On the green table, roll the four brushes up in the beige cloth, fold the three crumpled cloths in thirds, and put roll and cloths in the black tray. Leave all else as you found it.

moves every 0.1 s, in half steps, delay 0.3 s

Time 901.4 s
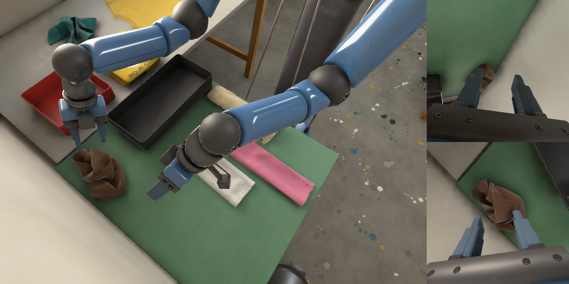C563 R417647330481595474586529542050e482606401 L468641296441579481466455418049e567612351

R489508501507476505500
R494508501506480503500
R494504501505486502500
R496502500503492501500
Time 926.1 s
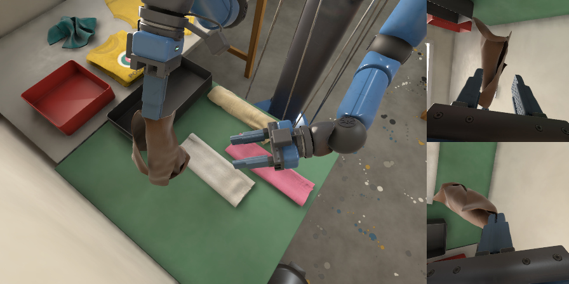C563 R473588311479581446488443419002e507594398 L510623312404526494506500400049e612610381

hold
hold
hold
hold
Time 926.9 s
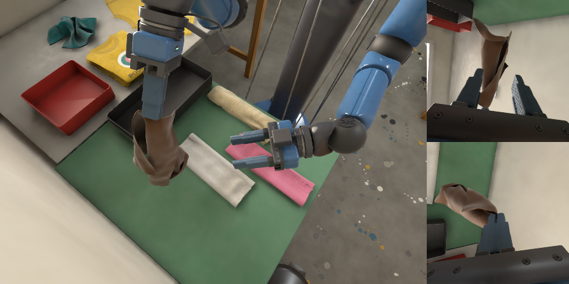C563 R473588311479581446488443419002e507594398 L510623312404526494506500400049e612610381

hold
hold
hold
hold
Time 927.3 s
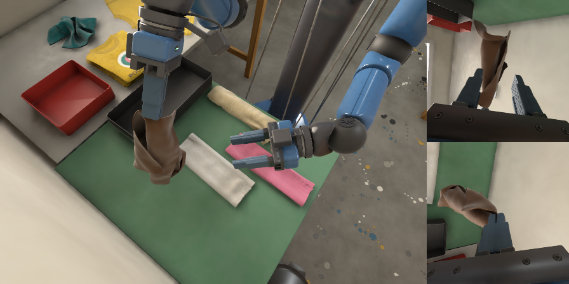C563 R473588311479581446488443419002e507594398 L510623312404526494506500400049e612610381

hold
hold
hold
hold
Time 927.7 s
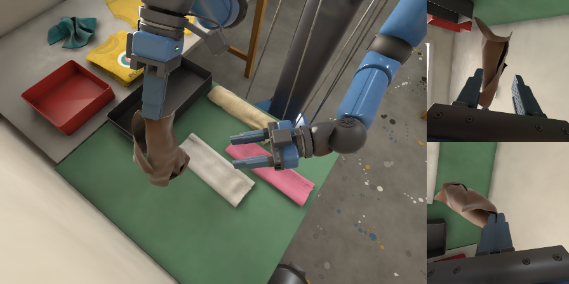C563 R473588311479581446488443419002e507594398 L510623312404526494506500400049e612610381

hold
hold
hold
hold
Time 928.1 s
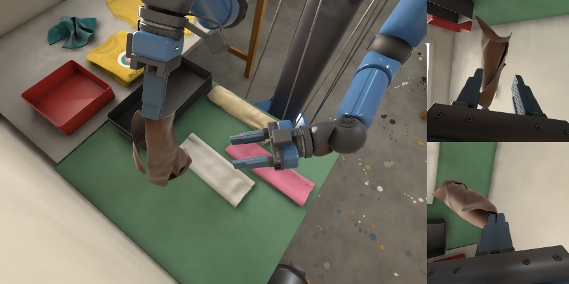C563 R473588311479581446488443419002e507594398 L510623312404526494506500400049e612610381

hold
hold
hold
hold
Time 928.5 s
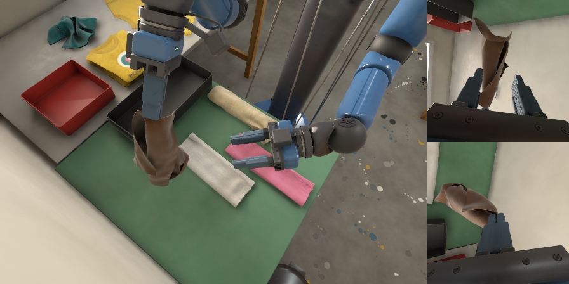C563 R473588311479581446488443419002e507594398 L510623312404526494506500400049e612610381

hold
hold
hold
hold
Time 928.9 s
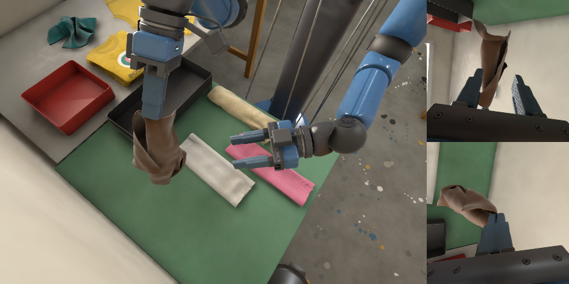C563 R473588311479581446488443419002e507594398 L510623312404526494506500400049e612610381

hold
hold
hold
hold
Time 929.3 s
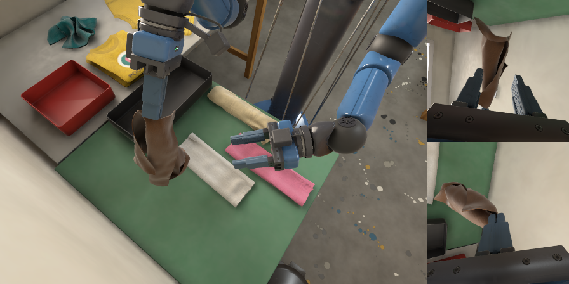C563 R473588311479581446488443419002e507594398 L510623312404526494506500400049e612610381

hold
hold
hold
hold
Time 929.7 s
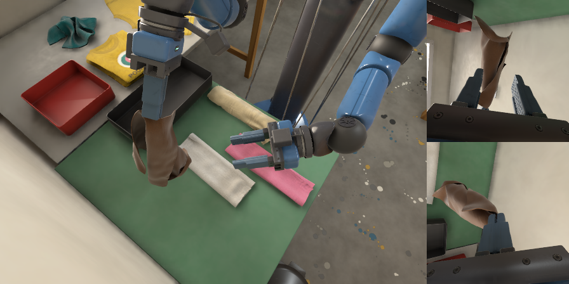C563 R473588311479581446488443419002e507594398 L510623312404526494506500400049e612610381

hold
hold
hold
hold
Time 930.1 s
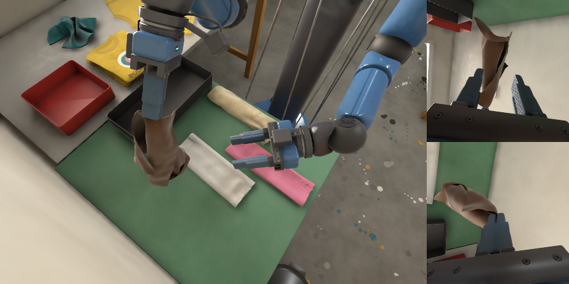C563 R473588311479581446488443419002e507594398 L510623312404526494506500400049e612610381

hold
hold
hold
hold
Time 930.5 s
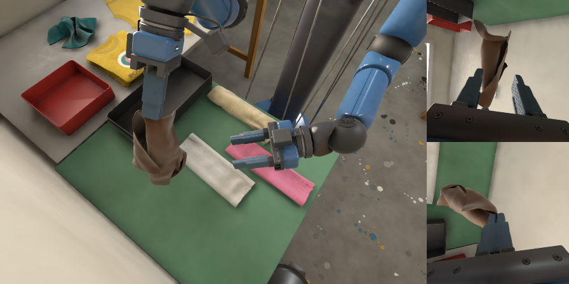C563 R473588311479581446488443419002e507594398 L510623312404526494506500400049e612610381

hold
hold
hold
hold
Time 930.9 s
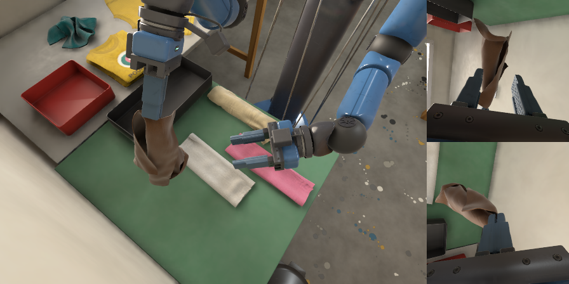C563 R473588311479581446488443419002e507594398 L510623312404526494506500400049e612610381

hold
hold
hold
hold
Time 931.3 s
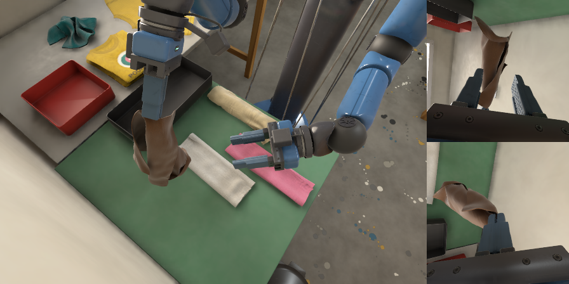C563 R473588311479581446488443419002e507594398 L510623312404526494506500400049e612610381

hold
hold
hold
hold
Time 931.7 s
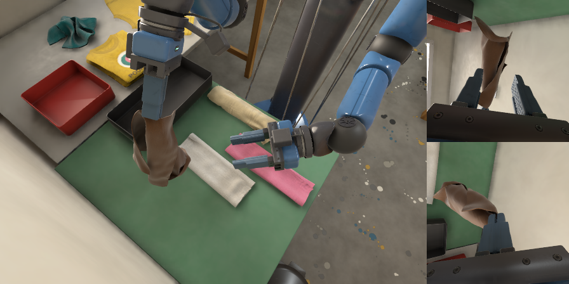C563 R473588311479581446488443419002e507594398 L510623312404526494506500400049e612610381

hold
hold
hold
hold
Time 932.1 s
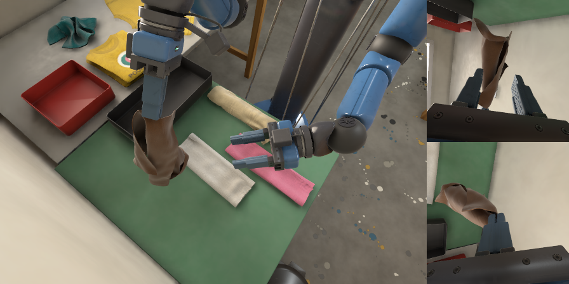C563 R473588311479581446488443419002e507594398 L510623312404526494506500400049e612610381

hold
hold
hold
hold
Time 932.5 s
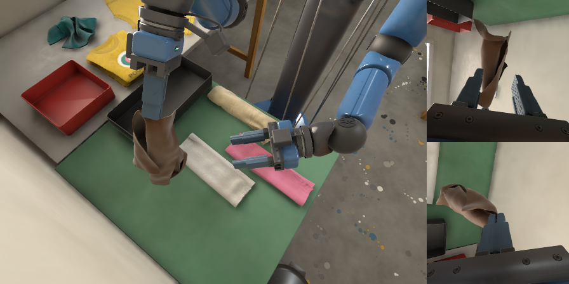C563 R473588311479581446488443419002e507594398 L510623312404526494506500400049e612610381

hold
hold
hold
hold
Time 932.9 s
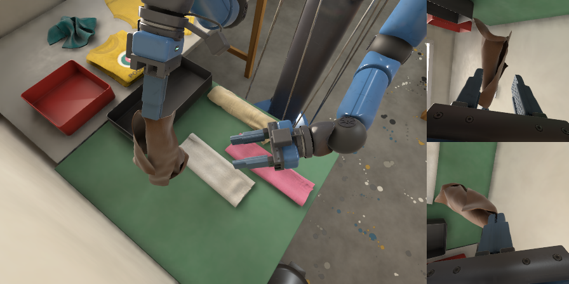C563 R473588311479581446488443419002e507594398 L510623312404526494506500400049e612610381

hold
hold
hold
hold
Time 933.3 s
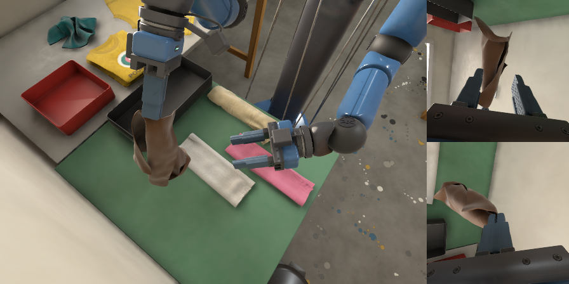C563 R473588311479581446488443419002e507594398 L510623312404526494506500400049e612610381

hold
hold
hold
hold
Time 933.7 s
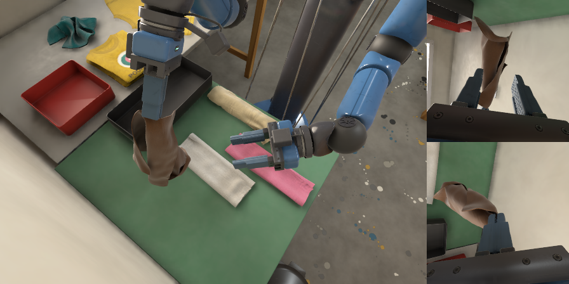C563 R473588311479581446488443419002e507594398 L510623312404526494506500400049e612610381

hold
hold
hold
hold
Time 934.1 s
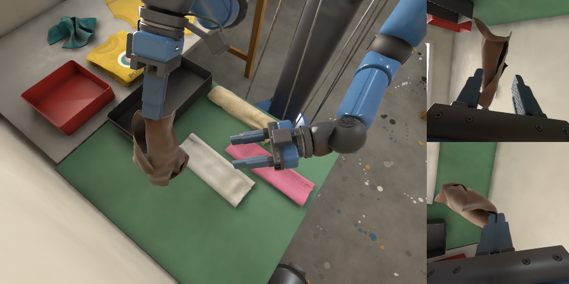C563 R473588311479581446488443419002e507594398 L510623312404526494506500400049e612610381

hold
hold
hold
hold
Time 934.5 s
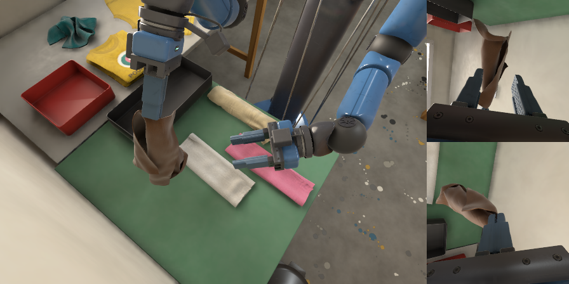C563 R473588311479581446488443419002e507594398 L510623312404526494506500400049e612610381

hold
hold
hold
hold
hold
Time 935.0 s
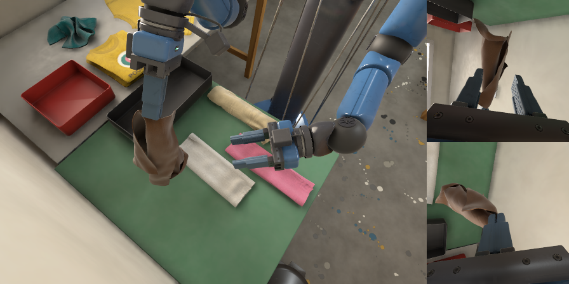C563 R473588311479581446488443419002e507594398 L510623312404526494506500400049e612610381

hold
hold
hold
hold
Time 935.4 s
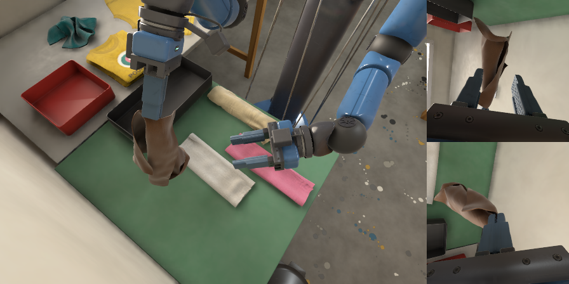C563 R473588311479581446488443419002e507594398 L510623312404526494506500400049e612610381

hold
hold
hold
hold
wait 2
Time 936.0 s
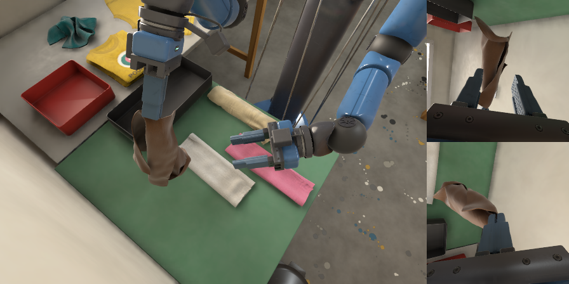C563 R473588311479581446488443419002e507594398 L510623312404526494506500400049e612610381

hold
hold
hold
hold
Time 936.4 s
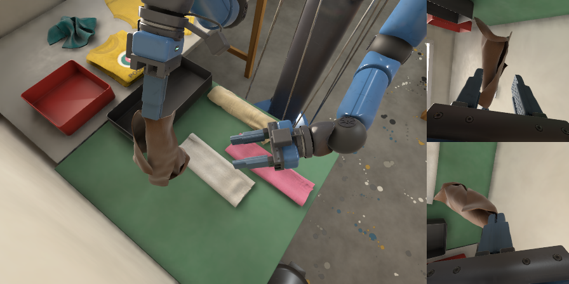C563 R473588311479581446488443419002e507594398 L510623312404526494506500400049e612610381

hold
hold
hold
hold
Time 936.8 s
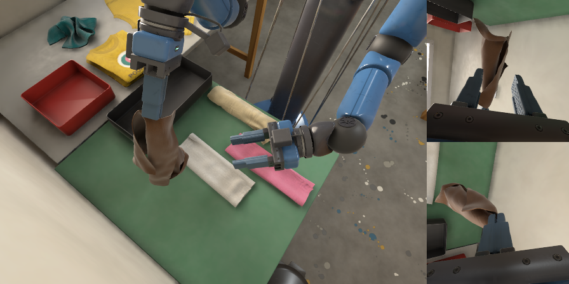C563 R473588311479581446488443419002e507594398 L510623312404526494506500400049e612610381

hold
R500500500501504497500 L498496501
R500502500501510497500 L496492500499498503500
R500502500501514497500 L493490499498496505500
R501502502501514497500 L491490500499496507500
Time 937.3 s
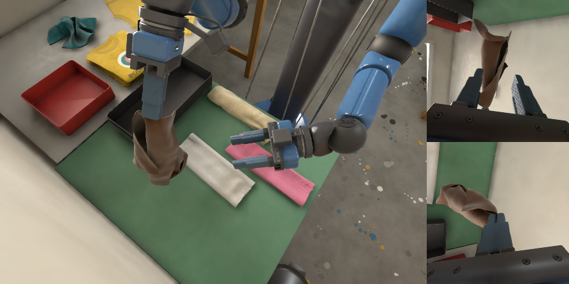C563 R473588311479582446487443419002e507594397 L510623312404526494506500400049e612610381

R501502502503516496500 L491486500498498508500
R500502500503520496500 L491484500498496508500
R500502500500522496500 L489484501498496508500
R500502500500522496500 L489484501498496508500
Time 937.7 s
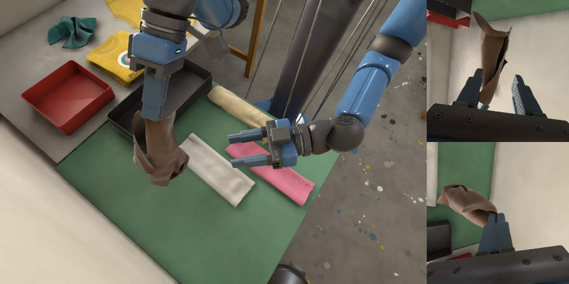C563 R473588311476582449479444420002e507594397 L509621312403523492508500400049e612610382

R500504500501522497500 L488482500498494508500
R502504499501524497500 L489482501499494510500
R501504502501526497500 L488482502499494510500
R501504502499526498500 L487482500499494510500
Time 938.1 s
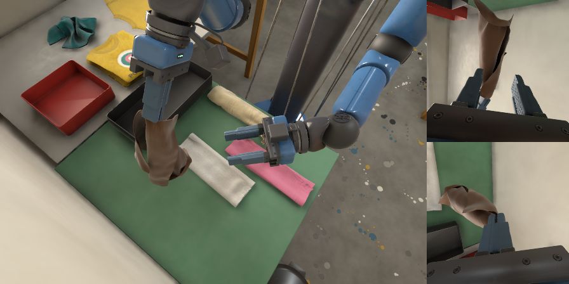C563 R473589311471584454465446424002e509593395 L507618312402516489511498401049e612610382

R500504500498526496500 L487480500499494510500
R500504500498526496500 L488480500498492508497
R500504500497526499500 L488480500499492507500
R500504500496526502500 L488482502499494507500
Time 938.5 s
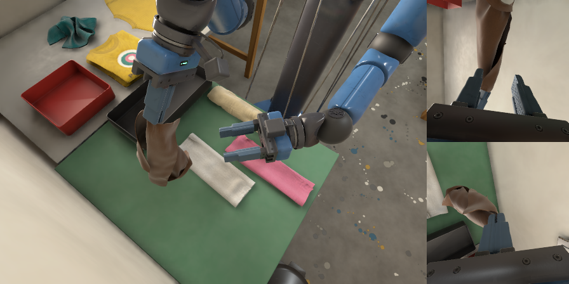C563 R473590311464584460450447432002e511592394 L504614312402509484516498401049e613610383

R500502500496524502500 L488482502498494508500
R500502500497524499500 L488482500498494508500
R500504500497522499500 L488482500499494507500
R500504500496522500500 L489484501501494506500
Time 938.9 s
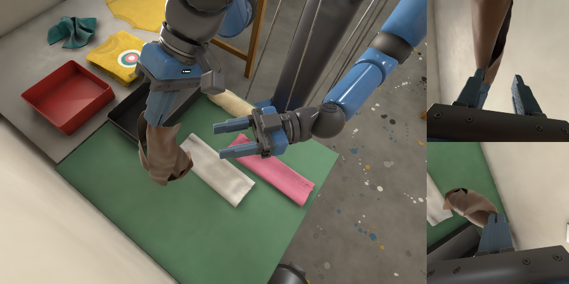C563 R473591311457584466437446445002e512592392 L501610312402503479521498402046e613610383

R501504502496520502500 L489484501501494506500
R501502502496516502500 L491486500498494505500
R501502502496514502500 L494488501498496505500
R500502500496514502500 L494490501500496504500
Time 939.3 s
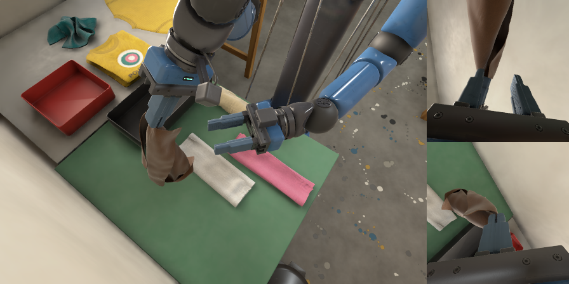C563 R473592311452583472428445458002e514591391 L498606312403498474526499403046e613610382

R500500500496512502500 L494492501
R500500500498508501500 L496494500
L500496500500498500500
L500498500
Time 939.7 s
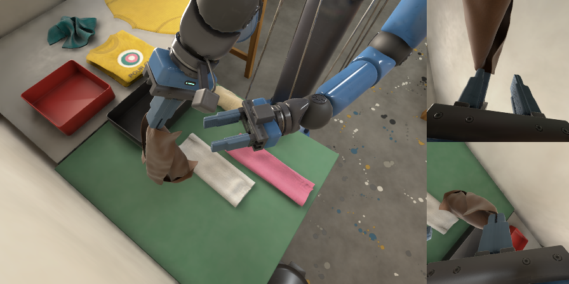C563 R473593311448582476425443468002e515590390 L497604312405494470530500404046e613610382

hold
hold
hold
hold
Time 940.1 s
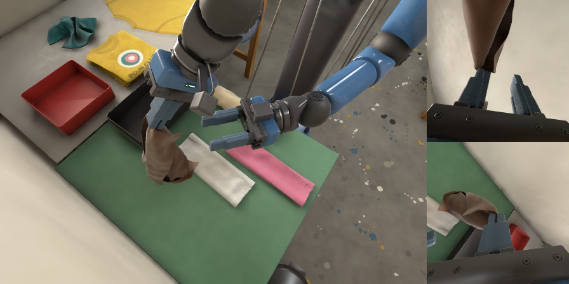C563 R473593311447581477424442471002e515590390 L496603312405494469531500405046e612610382

hold
hold
hold
hold
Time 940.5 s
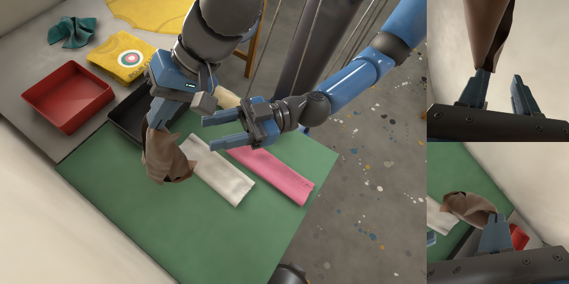C563 R473593311447581477424442471002e515590390 L496603312405494469531500405046e612610382

hold
hold
hold
hold
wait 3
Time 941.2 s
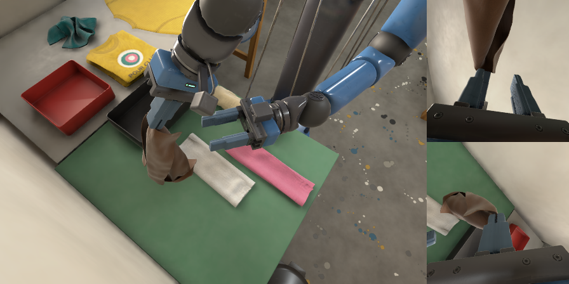C563 R473593311447581477424442471002e515590390 L496603312405494469531500405046e612610382

hold
hold
hold
hold
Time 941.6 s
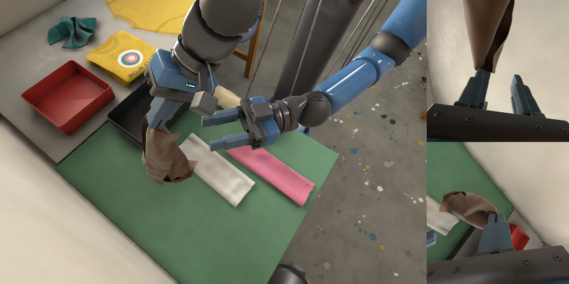C563 R473593311447581477424442471002e515590390 L496603312405494469531500405046e612610382

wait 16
L491498500499500503495
L481496499
L476494497
L476496497
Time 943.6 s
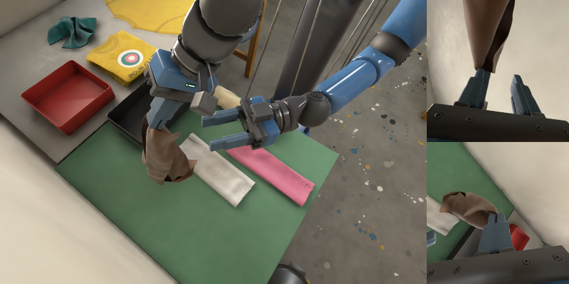C563 R473593311447581477424442471002e515590390 L496603312405494469531500405046e612610382

L476496497500502500495
L478496498
L480496497500500500495
L481496494
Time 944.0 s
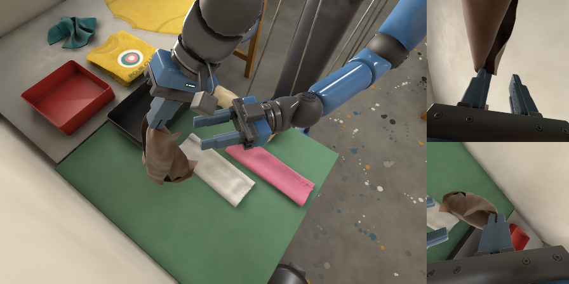C563 R473593311447581477424442471002e515590390 L491602311405492469531500405041e609610379

L481498494500500500495
L481498494
L481498494
L481500494
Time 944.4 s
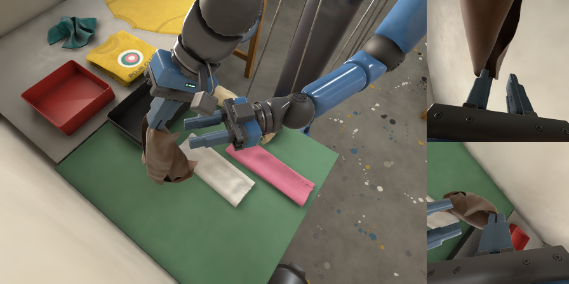C563 R473593311447581477424442471002e515590390 L486601311405492470530500405032e606610377

L481498494
L484498495
L489500497500500500497
hold
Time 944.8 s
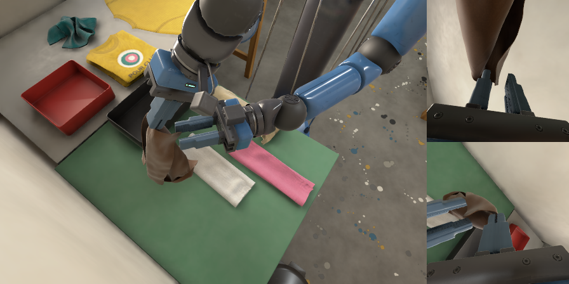C563 R473593311447581477424442471002e515590390 L482601309405492470530500405027e602609374

hold
L501498502500500500495
L501498502500500500494
hold
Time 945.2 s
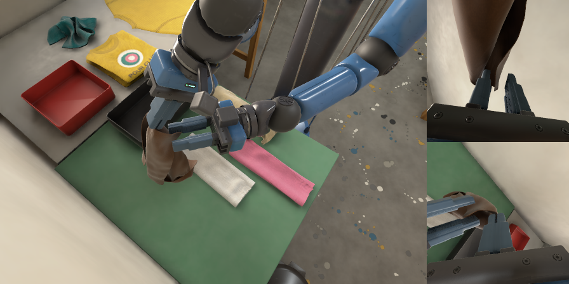C563 R473593311447581477424442471002e515590390 L480601308405492470530500405027e600609373

hold
L500500500500500500494
hold
hold
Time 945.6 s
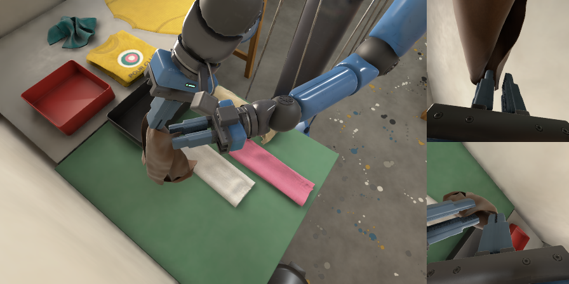C563 R473593311447581477424442471002e515590390 L480601308405492470530500405018e600609373

hold
L500498500500500500496
hold
hold
hold
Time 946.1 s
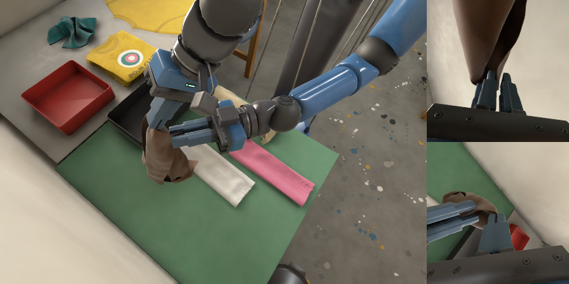C563 R473593311447581477424442471002e515590390 L480601308405492470530500405012e600609373

L501500502500500500497
hold
hold
hold
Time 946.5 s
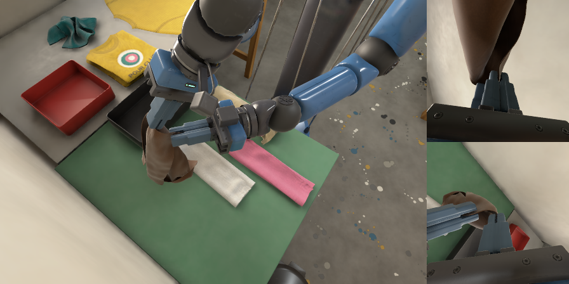C563 R473593311447581477424442471002e515590390 L480601308405492470530500405002e600609373

hold
L500500500500500500504
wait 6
R501500502500500500510
R501500502500500500507
R502498499
hold
hold
hold
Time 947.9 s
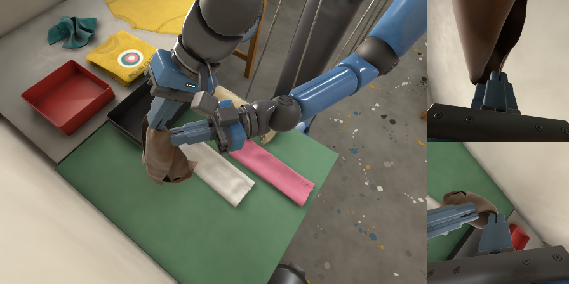C563 R473593311447581477424442471007e516590390 L480601308405492470530500405002e600609373

R501500502500500500509
R501498502
hold
hold
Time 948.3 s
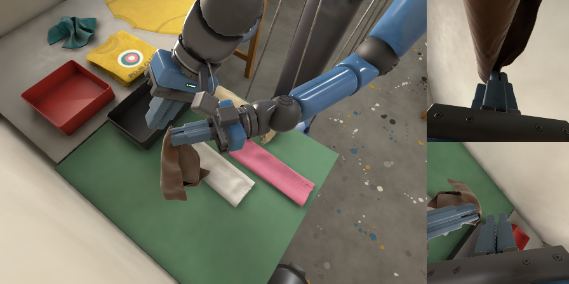C563 R473593311447581477424442471008e516590390 L480601308405492470530500405002e600609373

hold
hold
R500498500500500500508
R501498502
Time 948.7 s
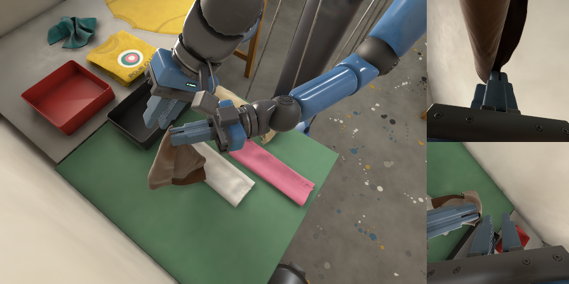C563 R473593311447581477424442471017e516590390 L480601308405492470530500405002e600609373

R499492507500500500507
R495482516
R491476525500500500503
R488476529
